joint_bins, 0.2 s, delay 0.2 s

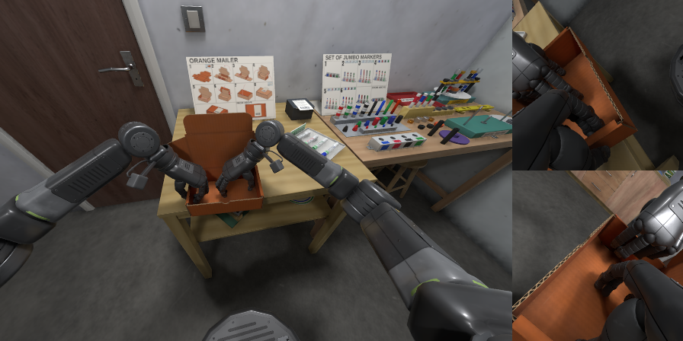R joints 71 25 -53 87 88 -83 -45, 510 -45 817, 1 0 -100, -10 100 0, 69, tips 18 4 125, 22 90 125, 6 86 124, -10 41 64, -21 39 59. L joints 80 33 -64 93 90 -84 -37, 492 93 832, 1 18 -98, 6 98 18, 4, tips 15 -35 123, 23 -54 124, 6 -54 123, -10 -42 59, -22 -41 53. Torso joints 184. Base. Head -12 36. Camera 155 -17 1269, 68 -17 -71, -21 -98 3

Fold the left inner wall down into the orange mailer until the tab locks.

128 128 128 128 128 128 128 186 128 128 128 128 128 128 128 128 128 128 128 128 128 128 128 122 133 134 129 134 134 122 0 128 129 128 128 128 128 128 128 128 128 127 127 128 127 127 128 128 128 128 128 128
